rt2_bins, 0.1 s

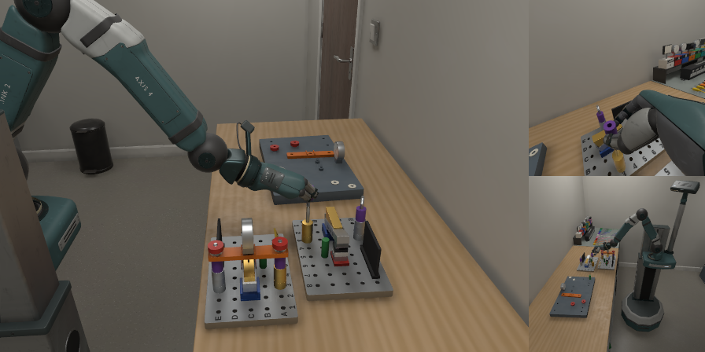R 101 -603 148, 54 -55 -64, -71 -70 0, 7, tips 16 31 124, 16 61 126, 6 45 62. Base. Camera -669 -475 596, 89 -4 -46, -6 -100 -2

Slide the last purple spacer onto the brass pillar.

0 128 128 127 128 128 128 255 128 128 128 128 128 128 128 128 128 128 128 128
